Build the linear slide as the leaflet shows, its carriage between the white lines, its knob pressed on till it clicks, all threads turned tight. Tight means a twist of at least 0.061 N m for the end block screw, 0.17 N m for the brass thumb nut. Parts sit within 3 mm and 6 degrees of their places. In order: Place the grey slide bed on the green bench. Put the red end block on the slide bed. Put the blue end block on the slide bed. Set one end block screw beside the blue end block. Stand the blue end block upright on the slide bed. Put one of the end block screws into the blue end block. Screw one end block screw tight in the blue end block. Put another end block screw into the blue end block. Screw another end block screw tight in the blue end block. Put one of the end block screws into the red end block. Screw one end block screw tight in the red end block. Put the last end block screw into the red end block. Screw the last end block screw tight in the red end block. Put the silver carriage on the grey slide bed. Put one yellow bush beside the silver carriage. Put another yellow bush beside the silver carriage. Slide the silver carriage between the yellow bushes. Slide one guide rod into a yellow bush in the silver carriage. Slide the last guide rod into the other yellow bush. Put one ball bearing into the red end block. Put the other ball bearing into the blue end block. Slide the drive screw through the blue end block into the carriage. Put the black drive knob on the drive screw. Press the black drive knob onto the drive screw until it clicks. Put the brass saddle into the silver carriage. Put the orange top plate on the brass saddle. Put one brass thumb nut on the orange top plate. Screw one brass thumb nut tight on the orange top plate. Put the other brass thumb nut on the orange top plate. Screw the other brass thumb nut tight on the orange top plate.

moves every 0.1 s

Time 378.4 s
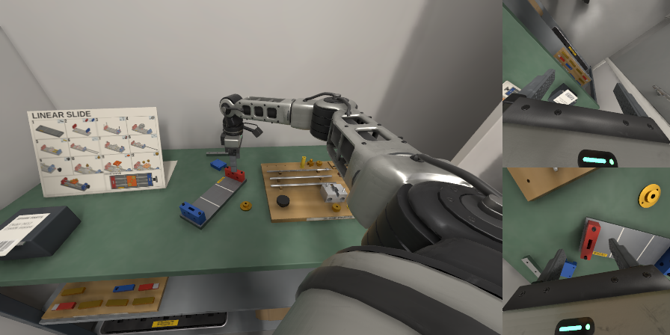C536 R489591383500600501499501400086e549533343 L389538253500600500427500431110e399491182 E457536

R549492483499472500500
R550493483500471500500
R551494482500471499500
R551495482499471499500
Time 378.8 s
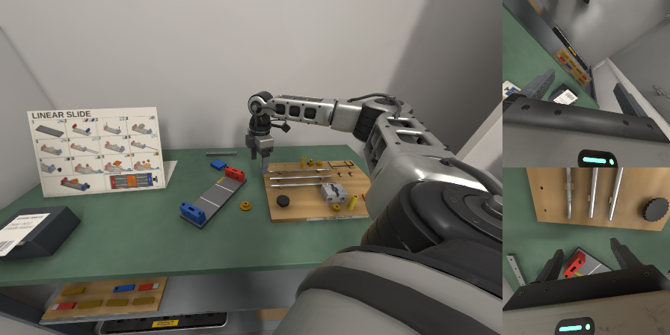C536 R510588375500600501541501409086e572532336 L389538253500600500427500431110e399491182 E457536

R550496483499472500500
R550496483499472500500
R551497483500471499500
R551497483500471499500
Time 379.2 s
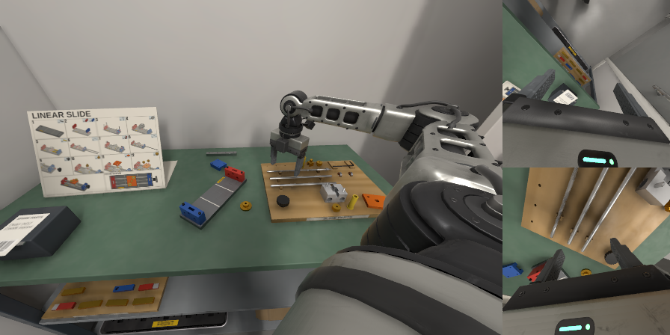C536 R533586368500600500576500435086e590533324 L389538253500600500427500431110e399491182 E457536

R550497483499472500500e533506463
R550498483499472500500e529508462
R550499483500471500500e526508461
R549500483500472500500e522507462
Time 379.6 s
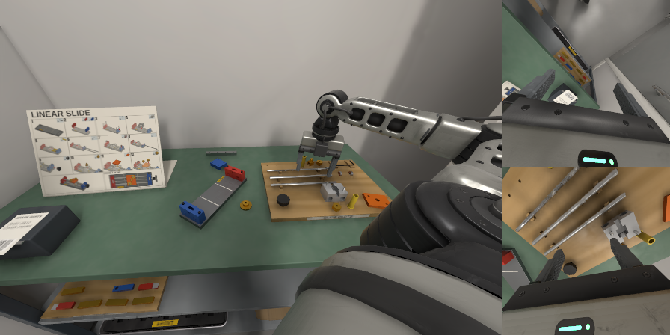C536 R555585360499600500596501473086e604535307 L389538253500600500427500432110e399490182 E457536

R545503484500474499500e518505464
R539504487500477499500e514504468
R523503492500486500500e507501482
Re502502494
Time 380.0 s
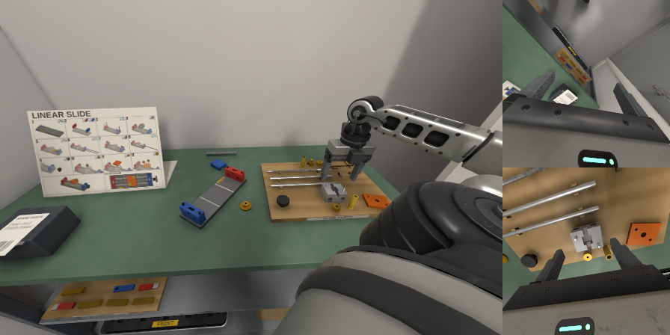C536 R571586355499600500600501504086e610537294 L389538253500600500427500431110e399490182 E457536

hold
R500500501
R500502500
R500510500499500499500
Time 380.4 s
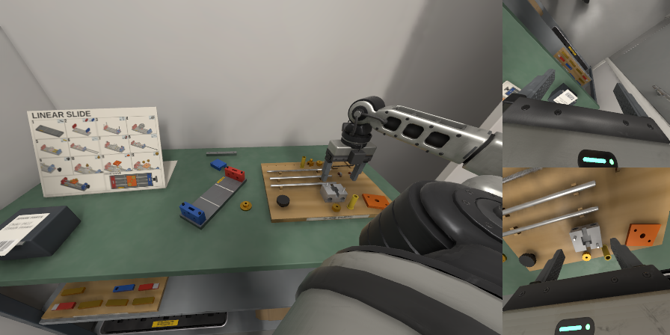C536 R571587355499600500600500504086e610538294 L389538253500600500427500431110e399490182 E457536

R500519499
R501523500
R501522500
R500519500
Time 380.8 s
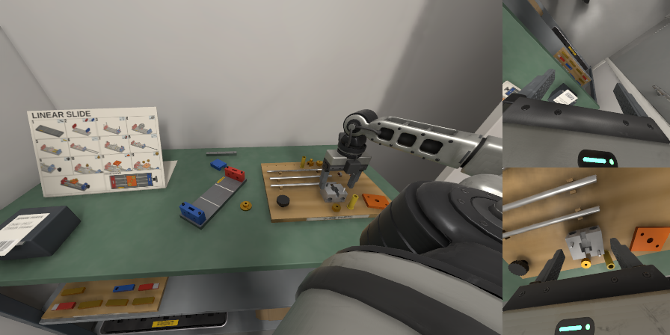C536 R571596355500600499600500504086e610537295 L389538253500600500427500431110e399490182 E457536

R499517500
R500514500
R500510500e500502500
Re500503500
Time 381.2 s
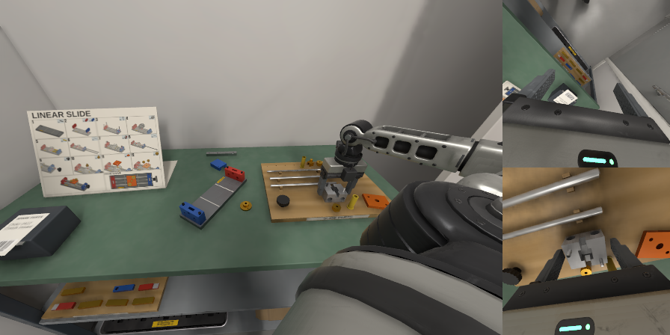C536 R571602355500600499600500504086e610537295 L389538253500600500427500431110e399490182 E457536

R500501500
hold
R500500500500500500460
R500500500500500500460
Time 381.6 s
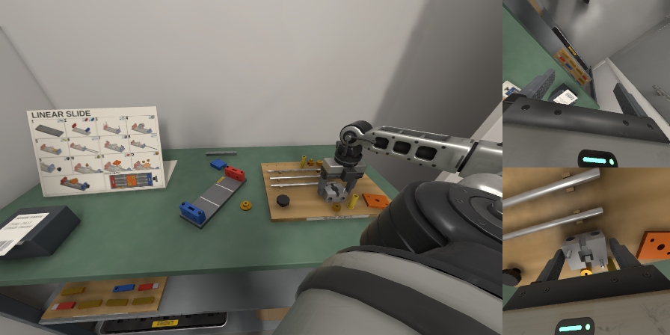C536 R571602355500600499600500504068e610537295 L389538253500600500427500431110e399490182 E457536

R500500500500500500460
R500500500500500500490
R500500500500500500490
R500500500500500500490
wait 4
R496488500500494500500
R490477500500487500500
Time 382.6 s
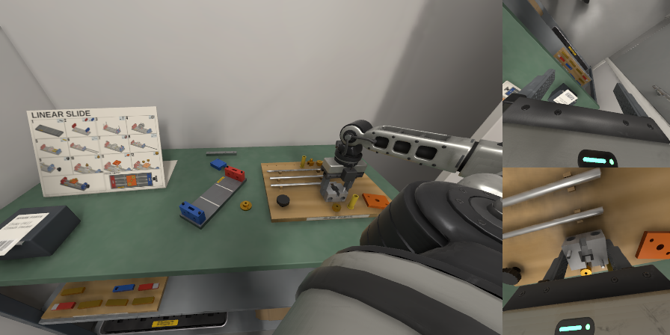C536 R570600355500600499600500508066e610537295 L389538253500600500427500431110e399490182 E457536

R477474501500478500500
R464477501500471500500
R455483502500467500500e487498528
R453488502500467500500e483498532
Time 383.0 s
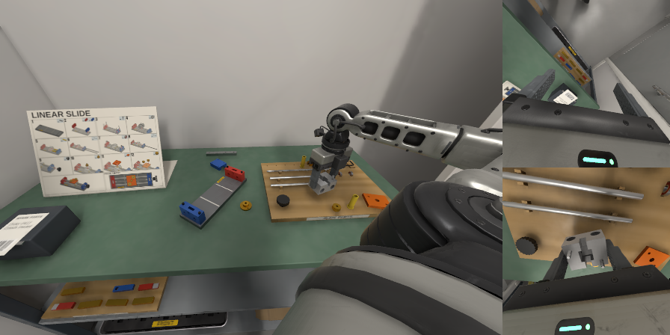C536 R556591355501600500588499547066e606536303 L389538253500600500427500431110e399490182 E457536

R452492502500468500500e480497533
R452494501500468500500
R452496501500467500500
R452497502500467501500
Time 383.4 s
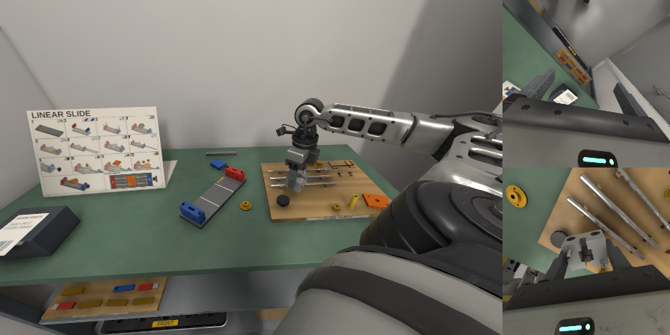C536 R535588356501600500555499584066e596534318 L389538253500600500427500431110e399490182 E457536

R452498502500468501500
R452499502500468500500
R451500502500467500500
R451500502500467501500e461493524
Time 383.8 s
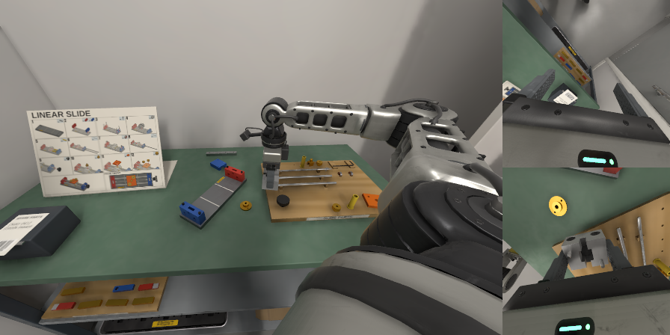C536 R514588356501600500508500600066e581532331 L389538253500600500427500431110e399490182 E457536

R452501501500468501500
R453502502500468500500
R453505502500468500500
R452506502500467500500
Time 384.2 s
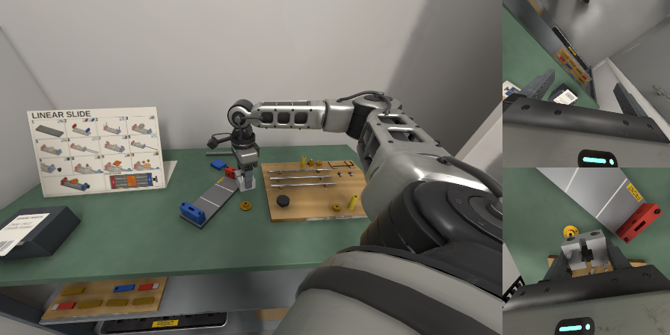C536 R493590357501600500460501591066e562531340 L389538253500600500427500431110e399490182 E457536

R453508501500467501500
R455512501500468501500
R463519502501470500500e462505504
R473522501501474500500e472505502
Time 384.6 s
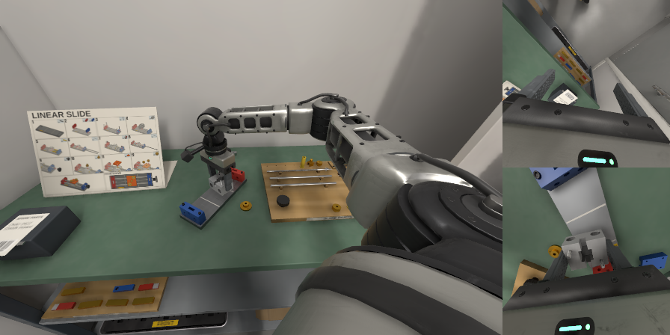C536 R474596358501600500421501562066e543533343 L389538253500600500427500431110e399490182 E457536

R487515501500485501500
R497505501500495501500
hold
hold
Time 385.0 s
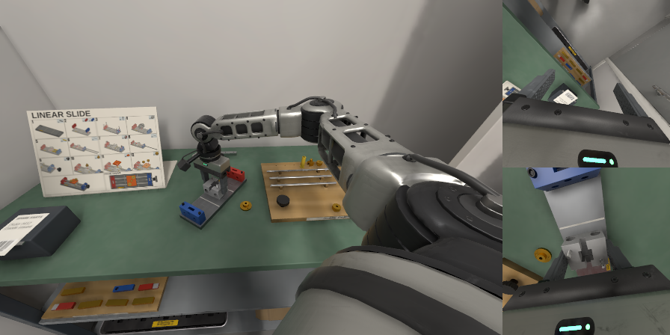C536 R470600358500600500414500550066e540534343 L389538253500600500427500431110e399490182 E457536

hold
R500501500
R501502500499500500500
R501503500
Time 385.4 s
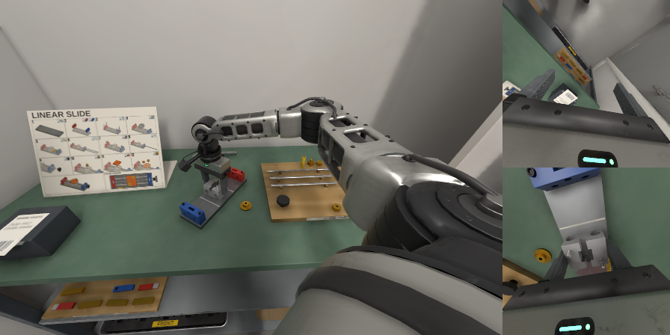C536 R470601358500600500414500550066e540534343 L389538253500600500427500431110e399490182 E457536

R500503500
R500503500
R500503500
R500503500
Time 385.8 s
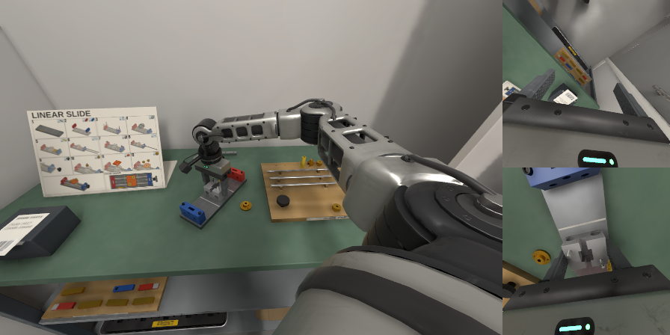C536 R470603358500600500414500550066e540535343 L389538253500600500427500431110e399490182 E457536

R500503500
hold
hold
hold
R500501500499500500510
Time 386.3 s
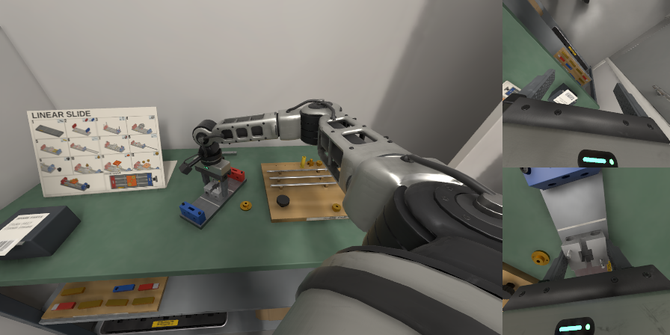C536 R470603358500600500414500550066e540535343 L389538253500600500427500431110e399490182 E457536

R500501500499500500508
hold
hold
hold
hold
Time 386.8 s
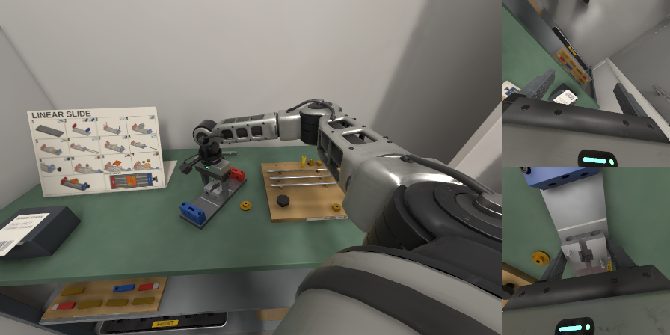C536 R470603358500600499414500550074e540536343 L389538253500600500427500431110e399490182 E457536

R500491500
R500481500
R500475500
R502474499500501501500
